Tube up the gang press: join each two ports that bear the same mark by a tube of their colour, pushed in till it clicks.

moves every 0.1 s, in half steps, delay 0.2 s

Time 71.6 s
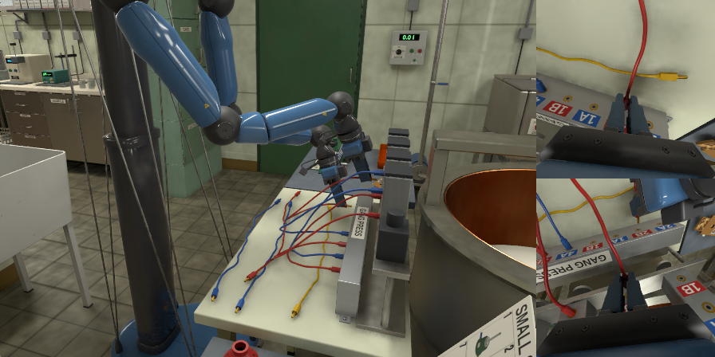C522 R567606507540591505529483594011e468560482 L556638530531591473529518594011e462574568

hold
R498498498
hold
R498500500
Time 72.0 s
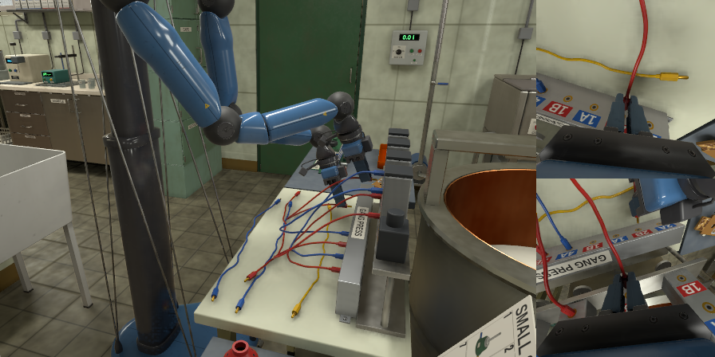C522 R568606507540591504529483594011e468560482 L556638529531591473529518594011e462574568

hold
hold
R510498497 L510500497
R521498493 L519498494
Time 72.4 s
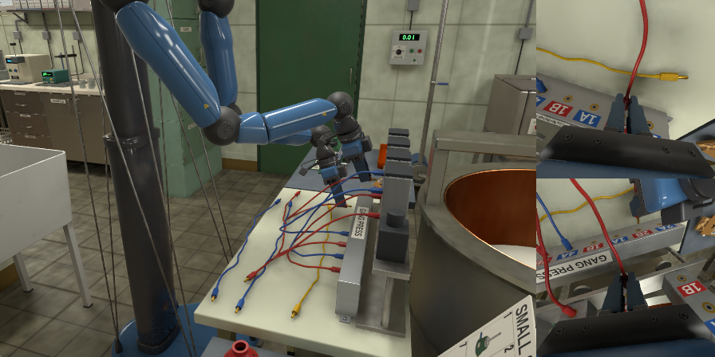C522 R567606507540591504529483594011e467560482 L556638529531591473529518594011e462574568

R525498491500500498500 L525498493
R523502491 L525500493500500498500
R523500493500500498500 L523500493
R525500493 L527498493500498496500
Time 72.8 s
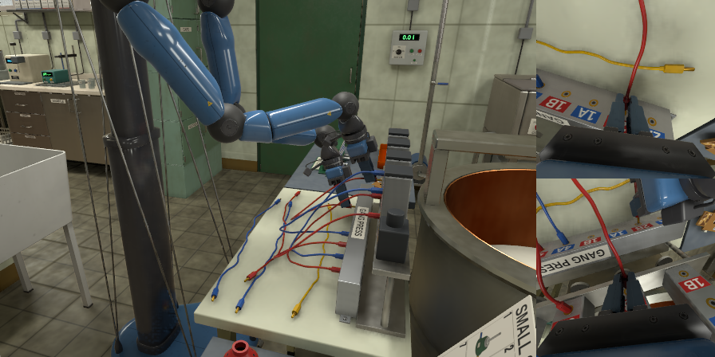C522 R571606506541591504529483594011e470558482 L560638528531591473529518594011e465573567

R529500492500502496500 L531498492
R537502489 L537500489499498494500
R539502489 L541500489
R545502486499500494500 L547500488
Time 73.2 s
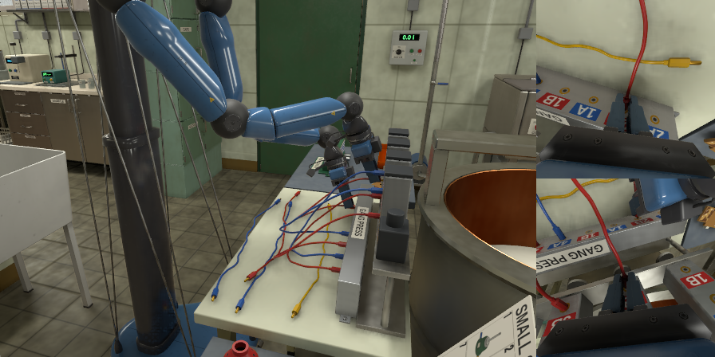C522 R574606505541591504530483594011e474556482 L562638527531591473529518594011e469573566

R545502488 L547500488
L545500488497498492500
R543502489
hold
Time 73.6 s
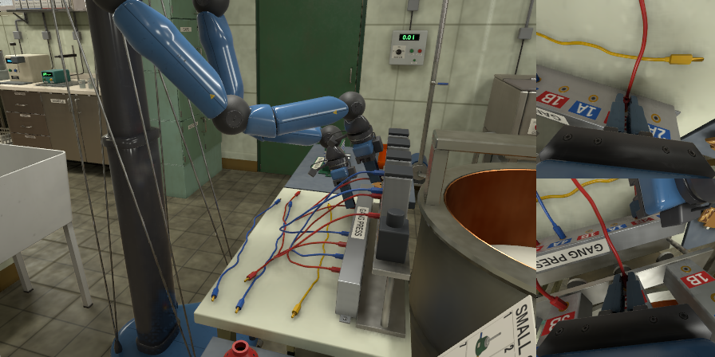C522 R574605505540592504529483594011e476554482 L563638527530592474529517594011e472572565

hold
R516500496 L520498496
R498500500499502492516 L502498500497498492516
R494498501 L498498500
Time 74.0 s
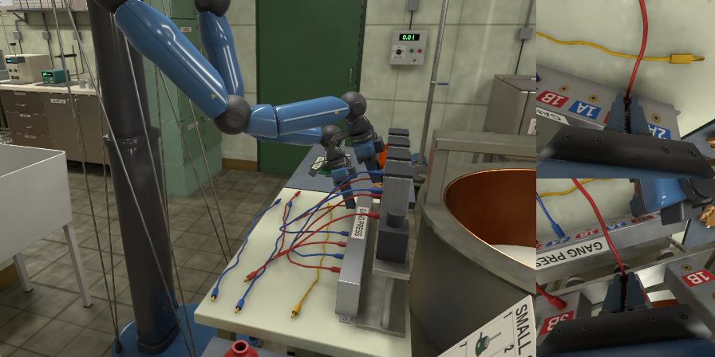C522 R575605505540592504529483594011e477554482 L563638527530591473529518594011e472572565

R496498500
hold
L498500500
L498500502500500498500
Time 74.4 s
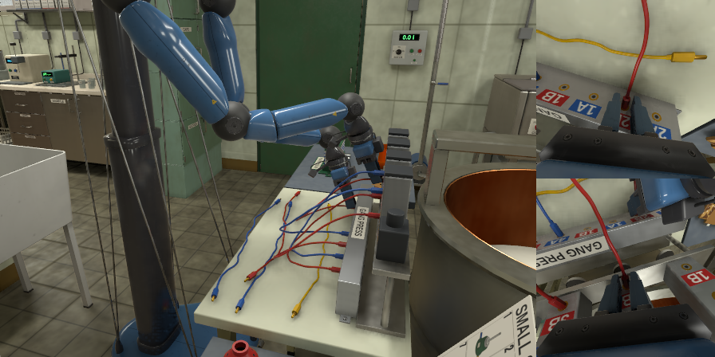C522 R575605504542591504529482594025e473557481 L563638527533590473529518594027e469573566

R500500500 L498498502
R490490501500502500500 L493488505502494500500
R478476501498504500500 L485476510502486500500
R457470493498512500500 L476466515502478500500
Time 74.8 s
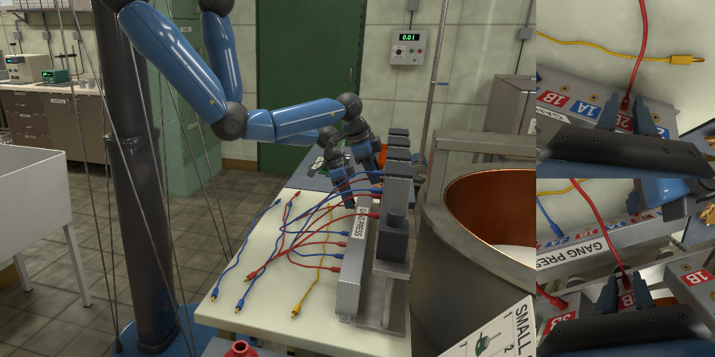C522 R574605505543590503530482594027e472557482 L562637527534590473529518594027e467573567

R437472482498520500500 L470462520502470500500
R421484467498528502500 L472468518504466500500
R412494458498534502500 L476476515504466500500
R412500454496536502500 L477480513504466500500
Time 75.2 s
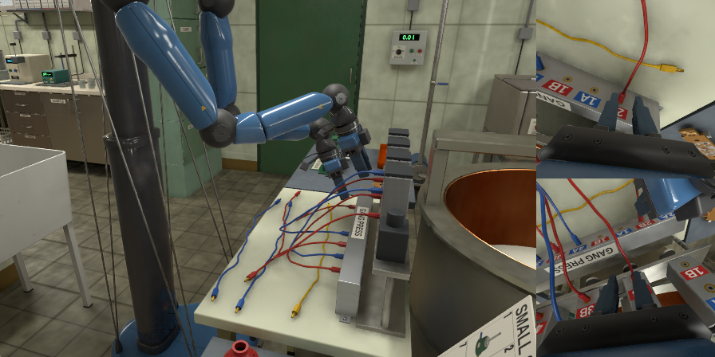C522 R563599502543590497540484590027e465562481 L557630531538591481511516598027e461574568

R413504450497536504500 L478480515504464501500
R419506445497536504500 L478480515502464502500
R426510439497536504500 L478480515502464502500
R435514429499536504500 L478480515504464501500
